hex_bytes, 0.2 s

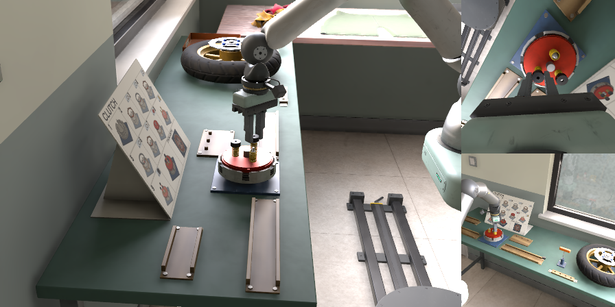R 68 592 1301, 0 100 0, -75 0 -66, 24. Base. Camera 700, 1 44 90, 100 -2 0

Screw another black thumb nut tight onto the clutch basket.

80180180080E7EECE4DF7800800800
